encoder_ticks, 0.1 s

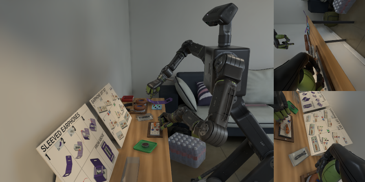R joints -59 113 26 123 13 -13 57, 443 -245 138, 34 -1 -94, 59 78 20, 0, tips 21 44 80, 17 47 124, 6 44 75, -10 41 66, -22 39 60. L joints 20 37 -73 119 -16 -43 -8, 375 19 19, 77 5 -63, -8 100 -2, 0, tips 18 -37 105, 19 -57 107, 7 -44 68, -9 -41 61, -21 -40 55. Torso joints 424. Base. Camera 310 1217 567, 15 -96 -25, -99 -15 -3
1381,3338,2348,3442,2197,1903,2694,0,21,44,80,17,47,124,6,44,75,-10,41,66,-22,39,60,2271,2467,1219,3406,1867,1559,1954,0,18,-37,105,19,-57,107,7,-44,68,-9,-41,61,-21,-40,55,424,0,0,2048

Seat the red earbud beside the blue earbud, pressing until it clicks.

1380,3338,2348,3442,2197,1903,2695,0,21,44,80,17,49,125,6,43,75,-10,40,66,-22,39,60,2304,2473,1212,3413,1950,1547,1949,0,18,-37,105,19,-57,107,7,-44,68,-10,-41,61,-21,-40,55,424,0,0,2048
